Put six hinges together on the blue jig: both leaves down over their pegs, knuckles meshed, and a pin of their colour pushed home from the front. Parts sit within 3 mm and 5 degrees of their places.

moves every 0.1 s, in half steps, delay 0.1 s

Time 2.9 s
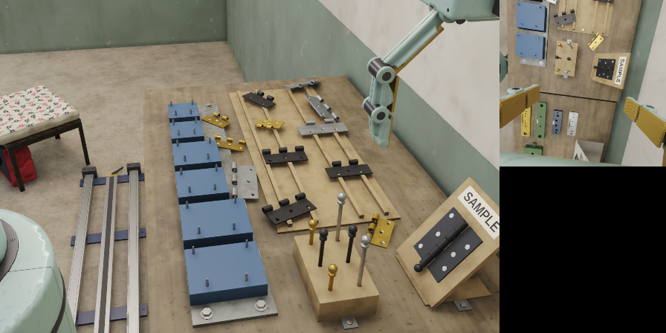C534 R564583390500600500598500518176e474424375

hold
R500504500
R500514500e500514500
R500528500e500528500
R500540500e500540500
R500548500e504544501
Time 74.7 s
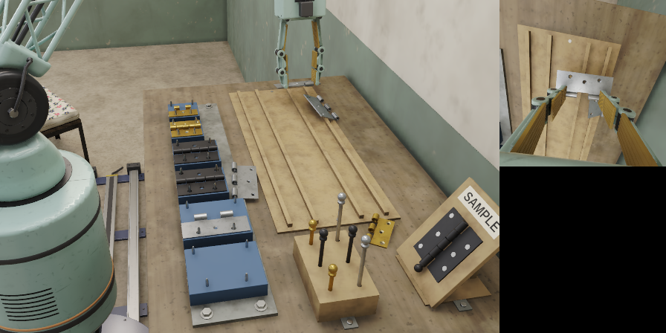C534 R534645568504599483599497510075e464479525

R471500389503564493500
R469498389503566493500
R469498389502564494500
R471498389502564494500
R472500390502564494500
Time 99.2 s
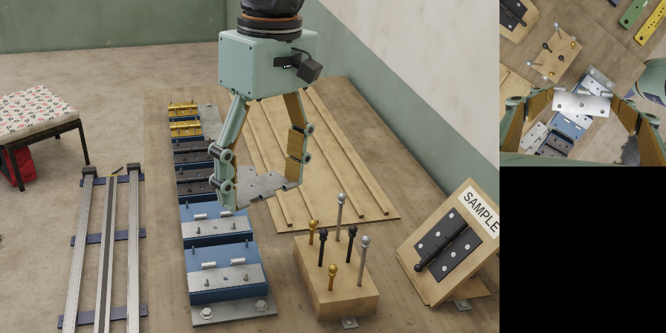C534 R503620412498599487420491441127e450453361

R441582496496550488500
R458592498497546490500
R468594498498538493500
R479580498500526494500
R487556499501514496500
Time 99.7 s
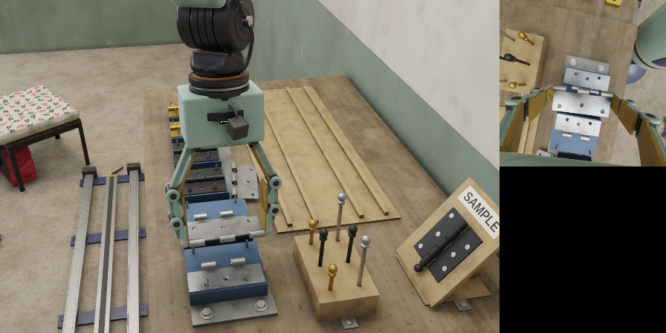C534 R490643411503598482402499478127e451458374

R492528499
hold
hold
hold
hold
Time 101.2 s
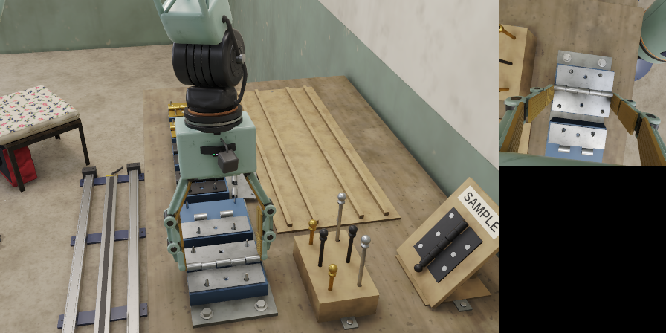C534 R489655411504598482402501482127e457464385

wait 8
R500500500500500500510
hold
hold
hold
hold
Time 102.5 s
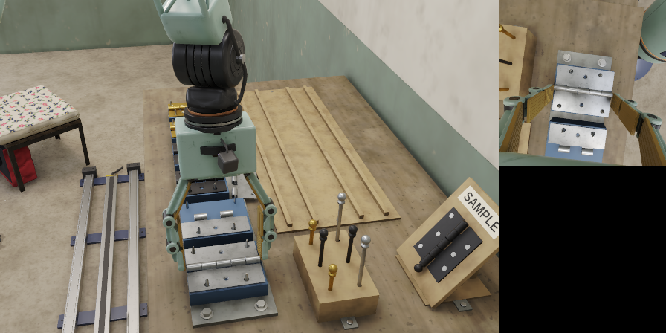C534 R489655411504598482402501482135e457464385

R500492500
R500480500
R502466518501494503500
R505458547502484505504
R509464575502466507500
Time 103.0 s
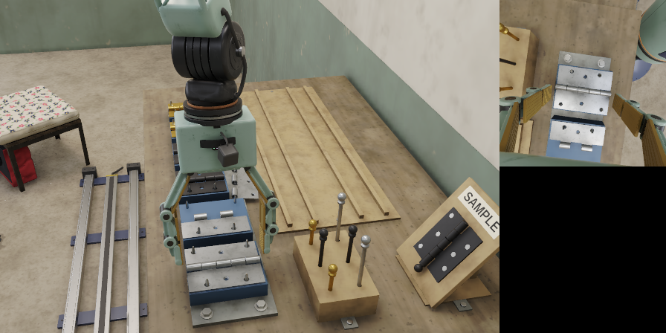C534 R489651412504598483402500480137e455462382

R509476592503450510500
R510488599506440513500
R510494599507438514500
R512498599508438512500
R512500599511438511500
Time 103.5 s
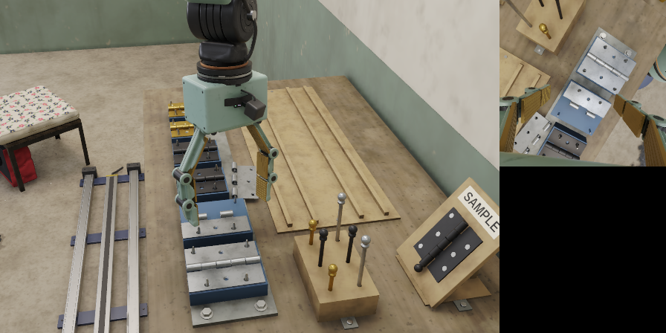C534 R492644437501599487424492436141e455466390

R510502599512438509500
R510500601512438509500
R510506601512436507500
R513514598512438507500
R509526592513444505500
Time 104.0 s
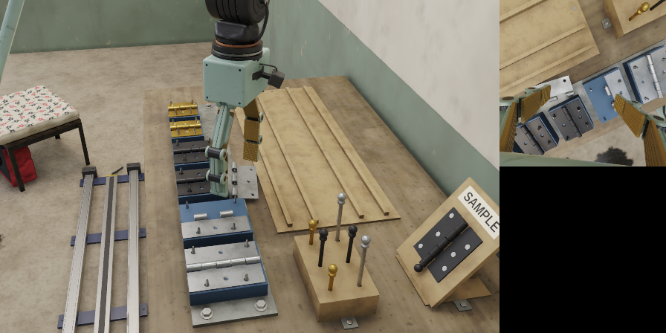C534 R495645463498600493473493404141e458474402

R506538582511452504500
R504540562509466504500
R504534538508482501500
R502520518
hold
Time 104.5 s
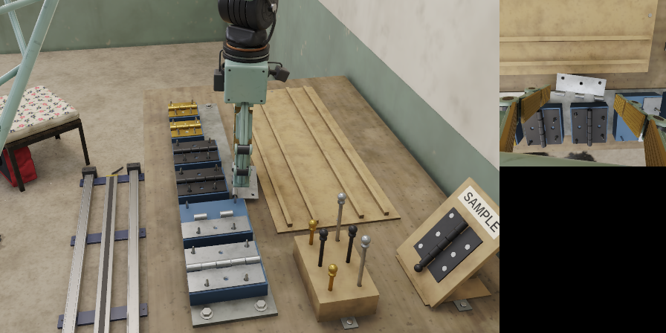C534 R496653479496600497504497400141e461481411

hold
hold
R502500501
hold
hold
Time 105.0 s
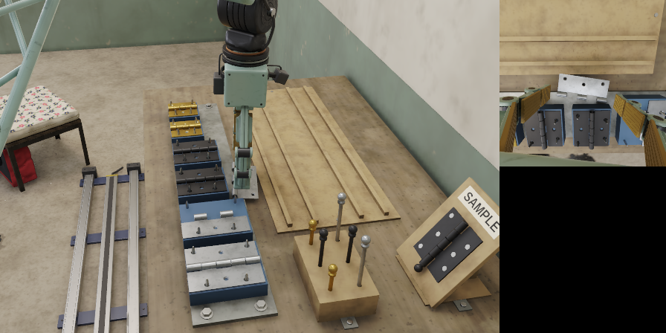C534 R496654480496600499504499400141e461481411

R500506500
R500516500
R497528501
R497534501499502502500
R498532499
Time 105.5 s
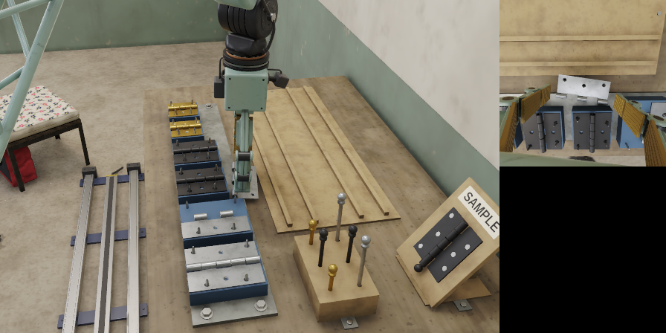C534 R496657480496600499504499400141e462483413

R500524500500500500477
R498512499
hold
hold
hold
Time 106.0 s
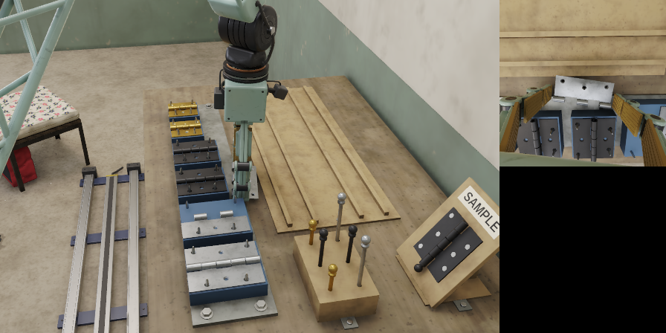C534 R496662480495600499504499400126e464486415

hold
hold
R500490500
R502476501
R498458493502488501500
R495446481502468501500
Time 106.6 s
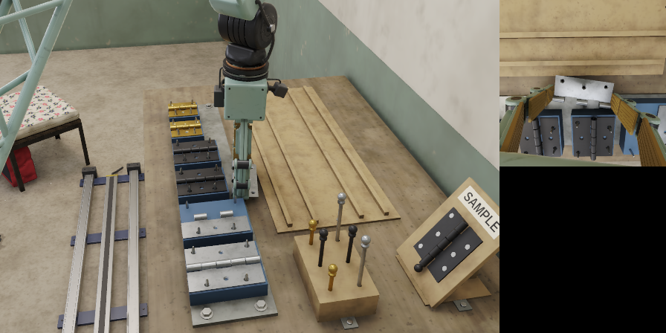C534 R496660480496600499504499400126e463485414

R491446468503450499500
R488458461501440498500
R485474455501434498500
R484482453500432500500
R482490452500432500500
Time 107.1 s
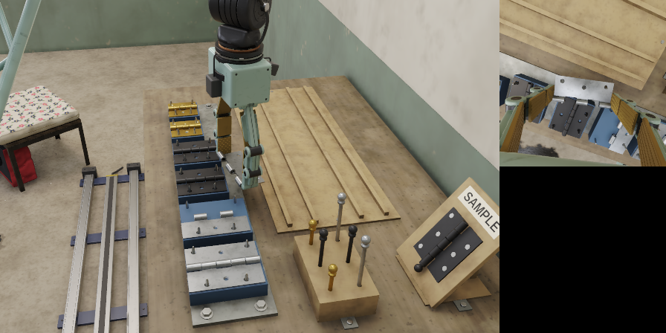C534 R493649471497600500548502412126e458475404

R482494452500432500500
R483498450499432497500
R482498448499432497500
R479500449499432497500
R481500450498432499500
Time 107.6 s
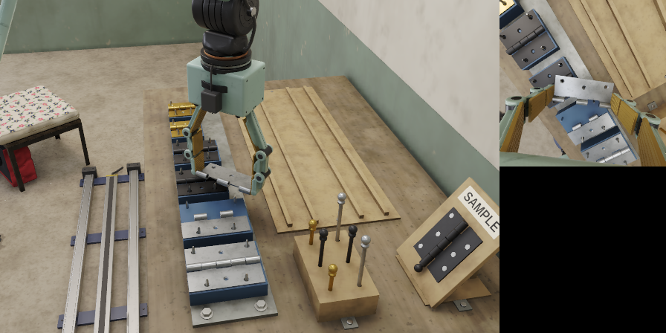C534 R489647458499600500591501458126e454469396

R482502452498434499500
R483504455498440499500
R486504460500456500500
R488506465498474499500
R492506477497488501500
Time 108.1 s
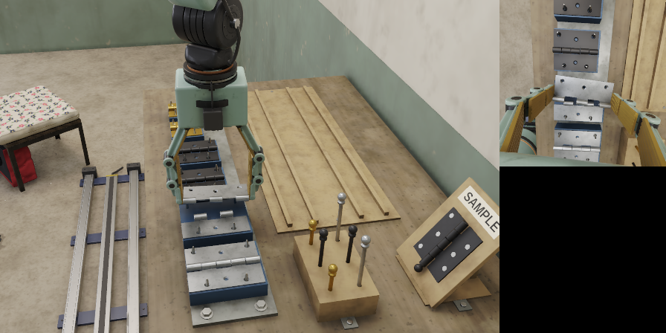C534 R484648446500600501599500513126e452465389

hold
R501498498
hold
hold
R500502500
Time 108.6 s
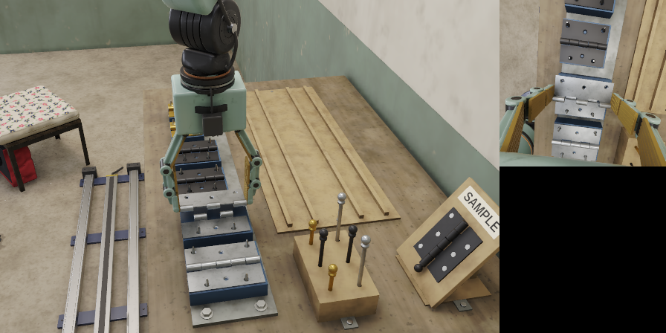C534 R483649443500600500598500518126e452464389

R498506499499498497500
R498512499497498497500
R500516500
R500518500
R500518500
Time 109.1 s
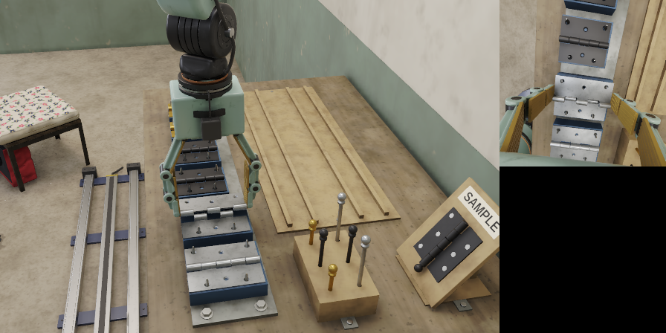C534 R483652443501600498598499519126e452466391

R500518500
R500512500
hold
hold
R500502500500500500510
hold
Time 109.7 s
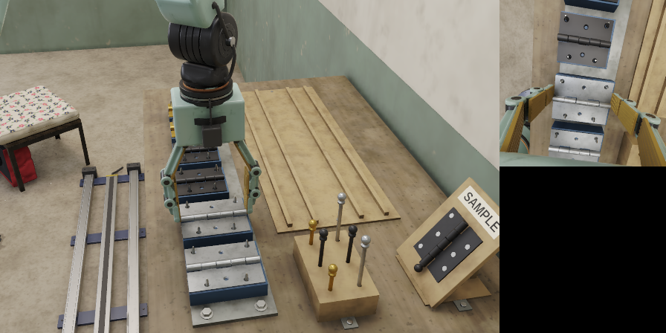C534 R483655443501600498598499519126e453468394

hold
hold
R500498500
R500486500
R500470500498500499500
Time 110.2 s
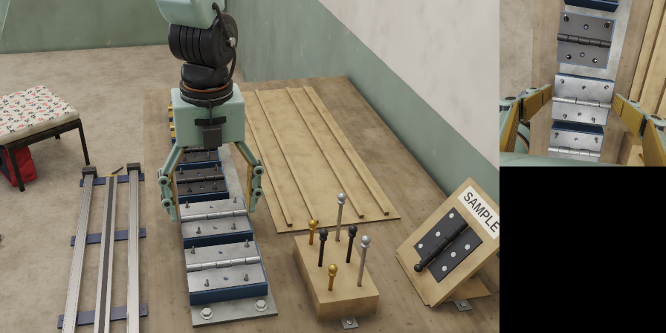C534 R483655443501600498598499519137e453468394

R507444498487498495500
R519426497473494487500
R531422493456492480500
R545432490443490475460
R560446489436490472460
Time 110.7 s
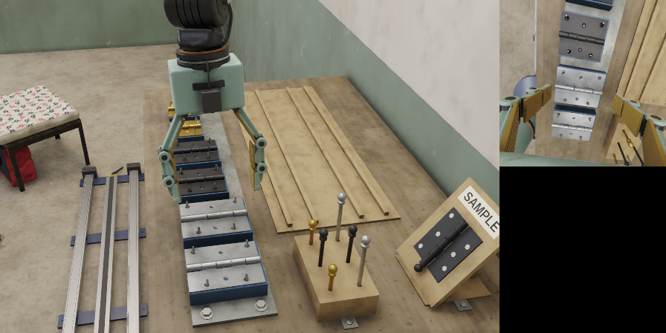C534 R486640442508598482597496523137e447465392

R572456487434490472460
R576470487435492474460
R579482486435492474460
R577492485437492475460
R574500486439492476460
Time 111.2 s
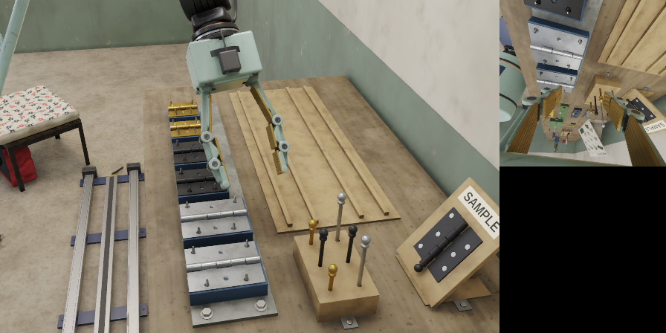C534 R506629438530568433593493535081e452487423

R572500486442492477460
R571502485442492479471
R569502484442494479500
R571506483443494480500
R572508481447494481500
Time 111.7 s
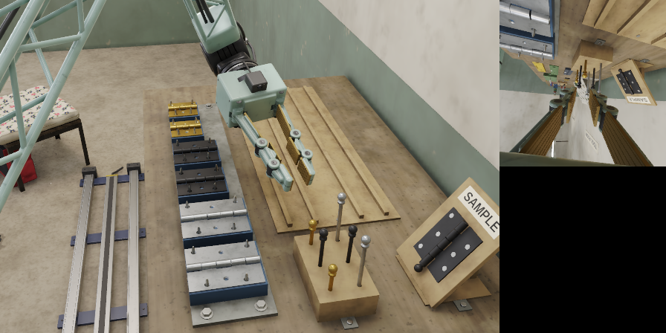C534 R524629434540524412591497541030e464517445

R560508483462496487500
R542508486477496493500
R521504491
hold
R502502501
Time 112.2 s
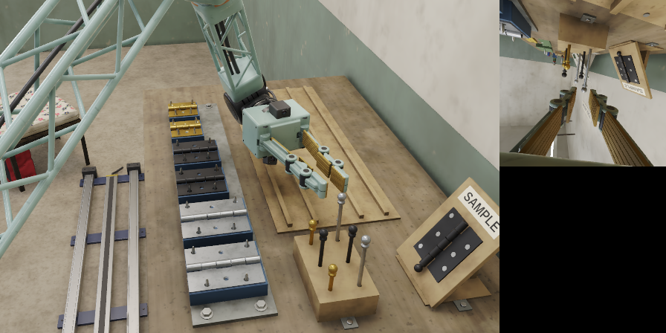C534 R535630431542500409591500542030e472530450

hold
hold
hold
R505500487
R512500475
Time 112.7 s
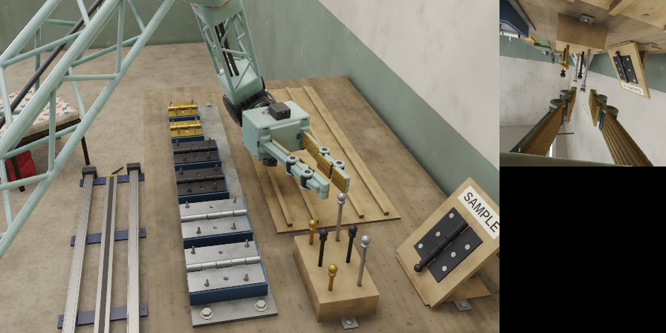C534 R536631430544500410590500544030e473530450

R514498471
R511500478500500500470
R506500490
hold
hold
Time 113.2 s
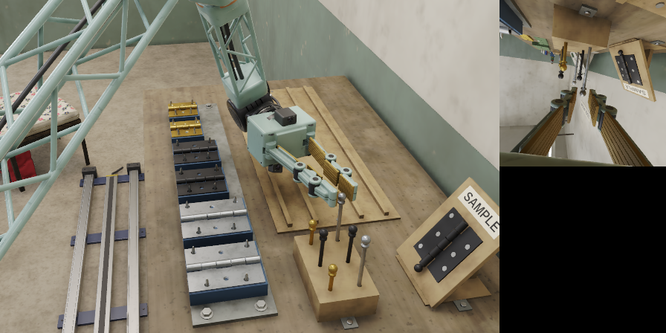C534 R538631425544500410590500544015e475529448

hold
hold
R501498498
R500484500
R500468500
R498450499
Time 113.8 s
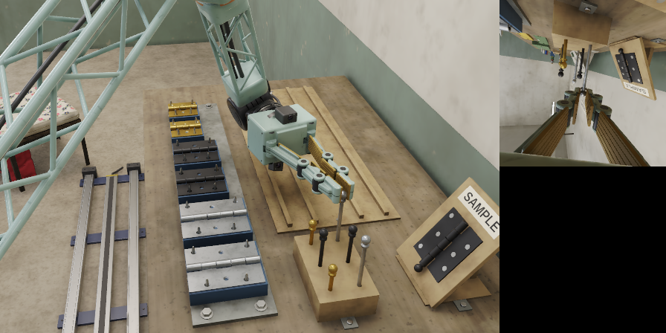C534 R538627425544500410590500544013e474526446

R494442500501502498500
R463452501506502496500
R428470502514502493500
R400494503532502485500
R390514502552506478500
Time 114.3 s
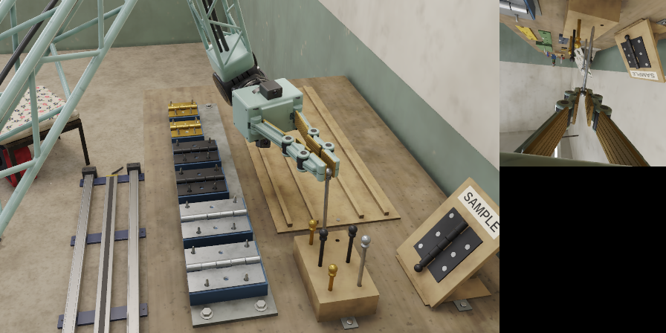C534 R528618425544505410590493544013e467516442

R388524501563514476500
R390526502566518479500
R392528502566524481500
R392526500566528481500
R392528502567530483500
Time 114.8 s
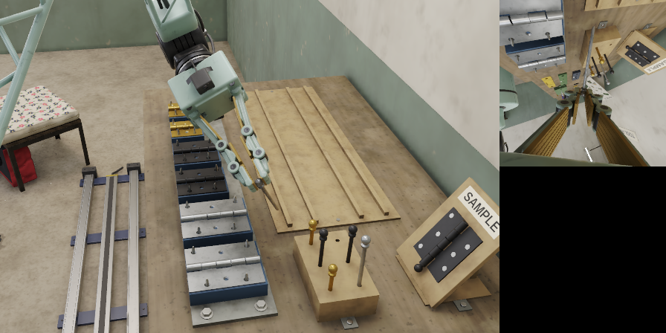C534 R500624426542541419586453520013e447494432

R392526502566532485500
R392526502563538486500
R392526502562542490500
R392526502561544494500
R392526502559544498500
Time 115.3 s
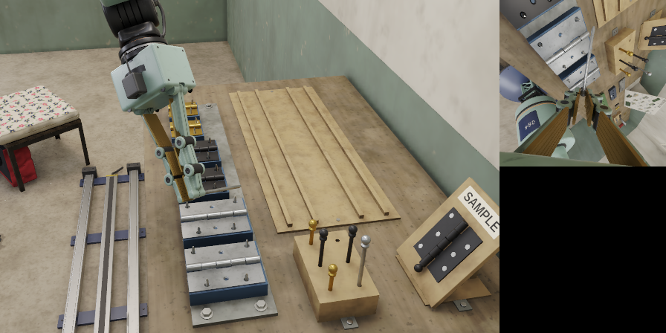C534 R469632426530577444572443461013e429470407

R391526504558546501500
R391526504556548505500
R392526502553550508500
R393528503551552512500
R393536505550552515500
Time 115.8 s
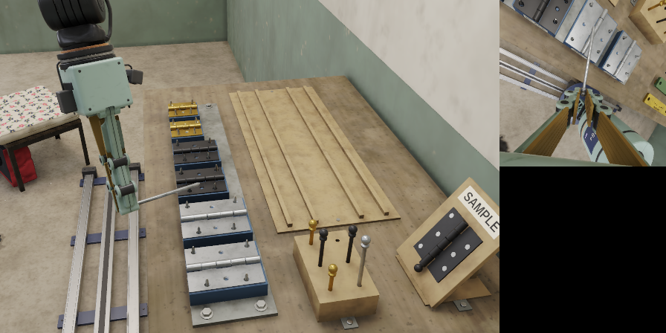C534 R443638427517595474548469418013e421459389

R402546509546550518500
R442560511534538518500
R489566513520522514500
R518550514507510509500
R524524510503504503500
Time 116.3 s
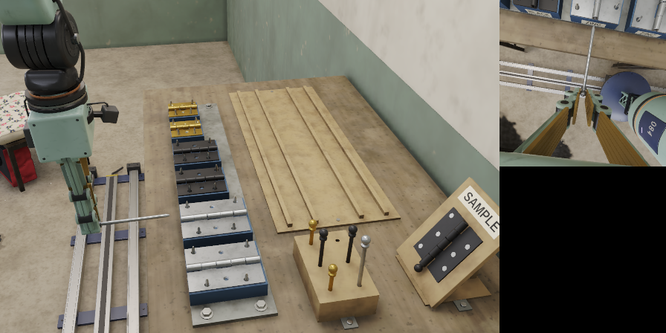C534 R428653429501600500520499402013e421458388

R517506505
hold
hold
hold
hold
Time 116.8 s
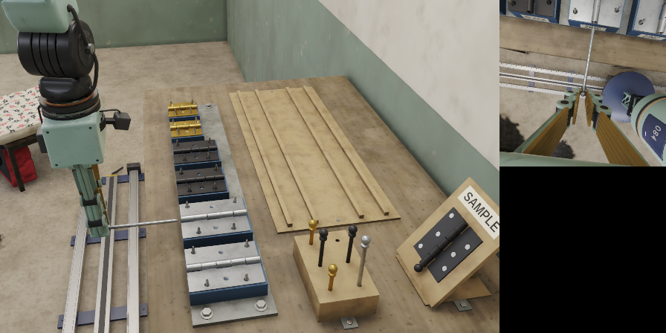C534 R431654430502600501520500402013e423459388

R502498501
R506498500
R510498502
R512498503
R512500503
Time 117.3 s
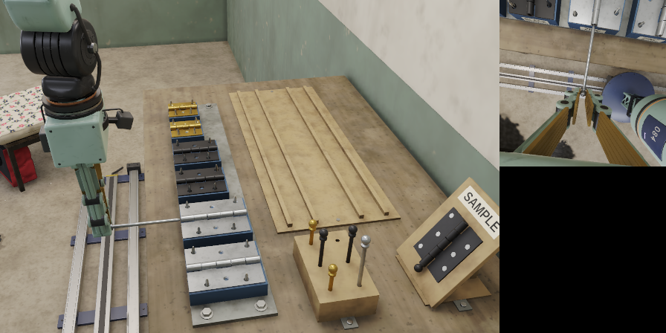C534 R432654430501600500520500402013e424459388

R510500502
R508500501
hold
hold
hold
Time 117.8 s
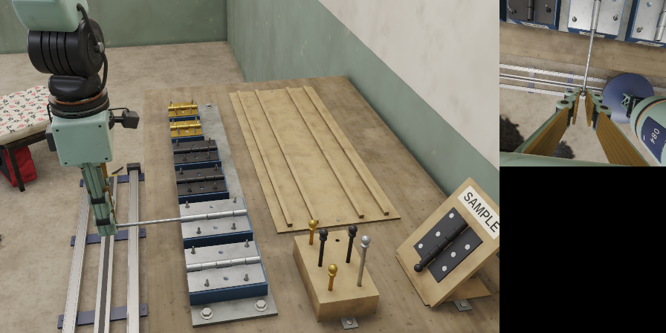C534 R434654431502600501520500402013e425459388

R514500503
R532500506
R556500511
R572500513
R584500516
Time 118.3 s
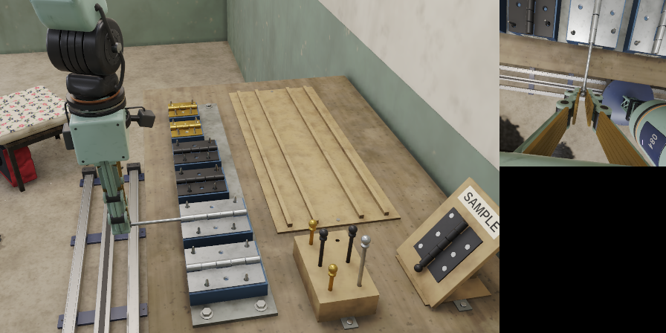C534 R444654433500600501520500402013e431460389

R585500514500500496500
R575500512
R558500510
R542500508
R528500505
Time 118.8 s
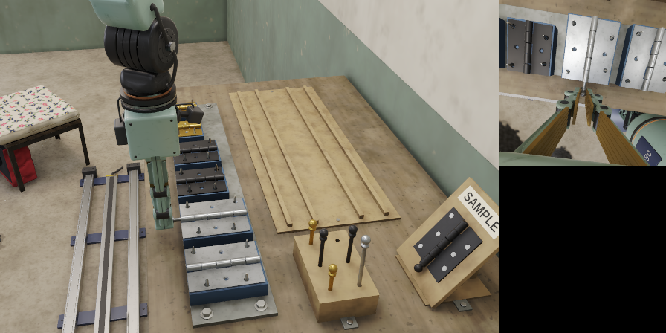C534 R461654436501600500520500402013e440462389

hold
R504500501
hold
hold
R500500500
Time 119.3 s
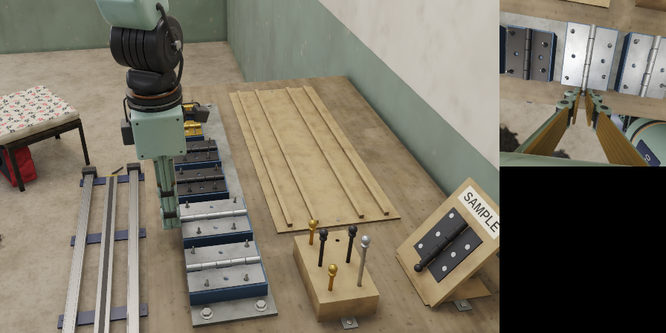C534 R463654436502600500520500402013e442462390

hold
hold
hold
R502500501499500502517
hold
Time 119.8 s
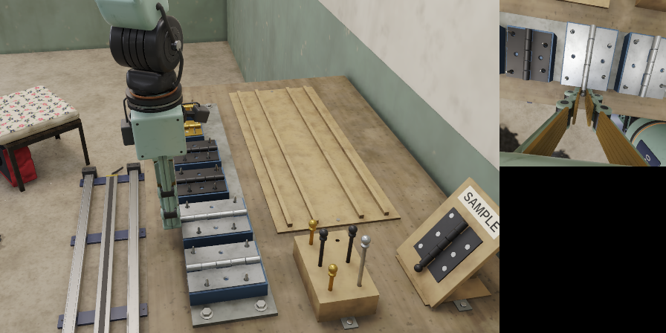C534 R463654436502600500520500402013e442462390

R500500500500500500500
hold
hold
hold
R498494499
R496482500
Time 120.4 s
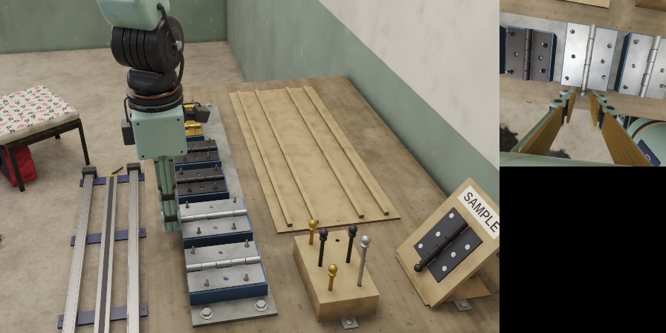C534 R463654436502600500520500402030e442462390

R503466499496496499500
R526452495484484498500
R548450493471472497500
R561466494460462499500
R564482495450454502500
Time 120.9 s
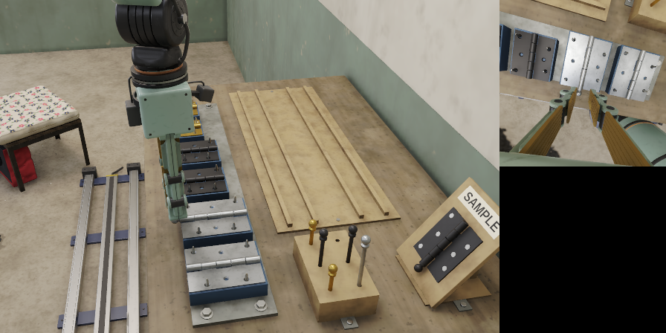C534 R468644435504600491530490405030e440460386

R566494496447452505500
R566498496446454507500
R567500494445456508500
R567502494444456512500
R565502493444458517500
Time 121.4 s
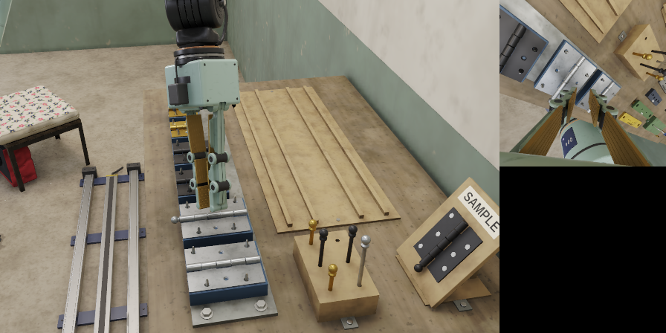C534 R485641434508587452566459437030e449475408

R564502495443462520500
R565502493444464523500
R567502494442466527500
R568500492441470528500
R566504496441474530500
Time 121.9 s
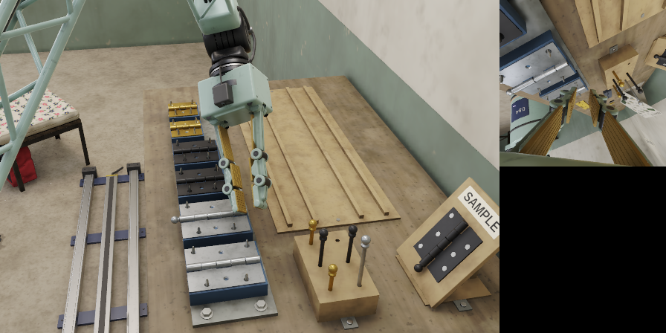C534 R502641432514558420590458485030e461499432

R565504493439478534500
R564504491441480535500
R565506489444484532500
R558508489453490527500
R549510491470494516500
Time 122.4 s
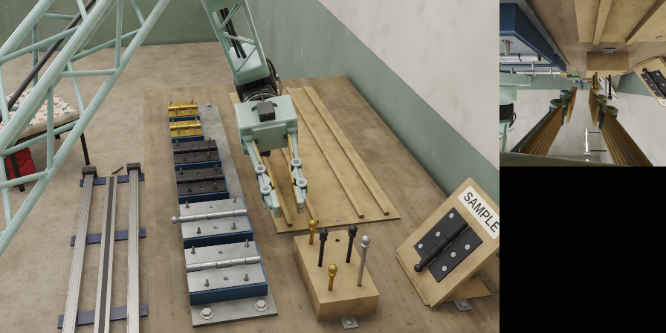C534 R519641430516520403598490515030e474530448

R533508492484494507500
R515504495
R504504500
hold
hold
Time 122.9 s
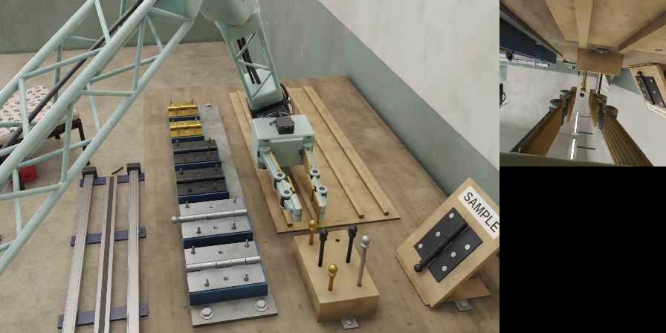C534 R526643429518507402598500518030e480540451

R503502486
R505502472
R507502466
R505502476500500500470
R503502486
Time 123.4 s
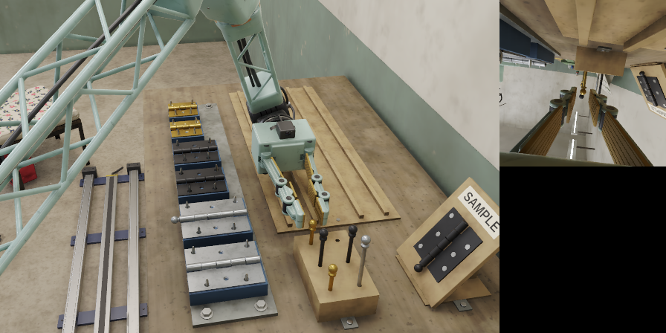C534 R527643424519507402598500519030e481538450

R500500496
hold
hold
hold
R500498500
R500486500
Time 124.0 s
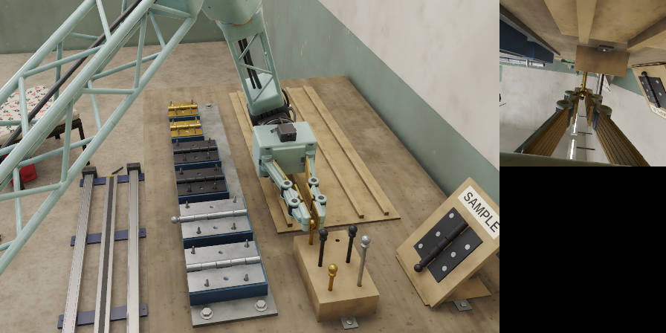C534 R528643423519507402598500519013e481538449

R500472500
R500454500
R497444503
R481448516503502499500
R458462535506502496500
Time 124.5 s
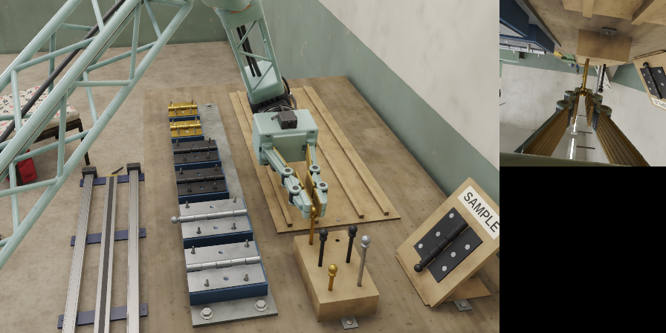C534 R527634423519508402598500519013e480531446

R432482559514502486500
R413498573527504476500
R406510581540508471500
R406514581549512470500
R404518580553516469500
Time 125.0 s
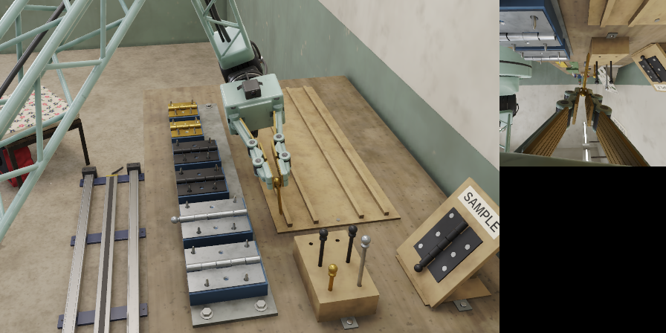C534 R509630438520522405597481516013e464521448

R404518580553518469500
R403518582553522469500
R403518582554526472500
R403516582553528474500
R405518583555530476500
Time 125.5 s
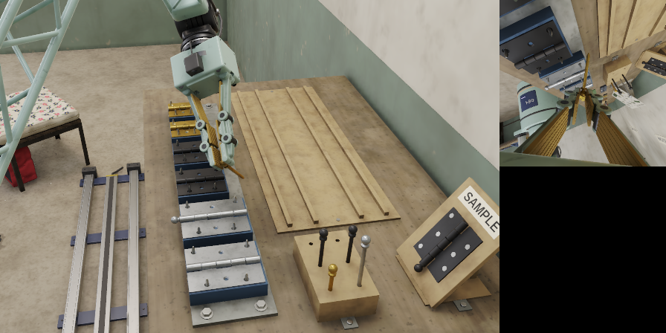C534 R482635462518560422585451482013e442504442

R402518584553532480500
R403516582552534482500
R406516581553536485500
R405516583555536487500
R405516583553538491500
